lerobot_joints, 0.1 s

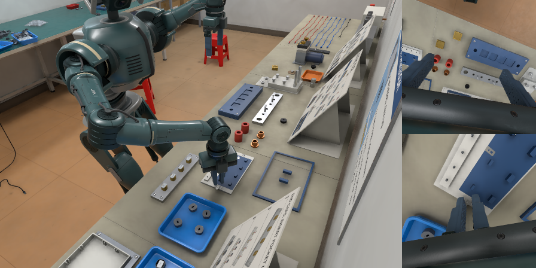R joints 84 42 -101 87 -93 73 -84, 508 -224 32, 1 2 -100, 77 64 2, 12. L joints 118 48 -86 118 119 -103 74, 345 172 322, 0 0 -100, 0 100 0, 110. Torso joints 374. Base. Camera 740 -846 725, -33 73 -60, 92 40 -3
{"right_j1.pos": 84.3, "right_j2.pos": 42.0, "right_j3.pos": -101.4, "right_j4.pos": 87.0, "right_j5.pos": -92.8, "right_j6.pos": 73.4, "right_j7.pos": -84.3, "right_grip.pos": 11, "left_j1.pos": 117.8, "left_j2.pos": 48.0, "left_j3.pos": -85.7, "left_j4.pos": 117.6, "left_j5.pos": 118.7, "left_j6.pos": -102.7, "left_j7.pos": 73.7, "left_grip.pos": 100, "t1.pos": 374.0, "forward.pos": 0.0, "left.pos": 0.0, "turn_left.pos": 0.0}

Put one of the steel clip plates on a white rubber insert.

{"right_j1.pos": 84.0, "right_j2.pos": 42.9, "right_j3.pos": -100.9, "right_j4.pos": 86.9, "right_j5.pos": -93.2, "right_j6.pos": 74.0, "right_j7.pos": -67.8, "right_grip.pos": 11, "left_j1.pos": 117.8, "left_j2.pos": 48.0, "left_j3.pos": -85.7, "left_j4.pos": 117.6, "left_j5.pos": 118.7, "left_j6.pos": -102.7, "left_j7.pos": 73.7, "left_grip.pos": 100, "t1.pos": 374.0, "forward.pos": 0.0, "left.pos": 0.0, "turn_left.pos": 0.0}
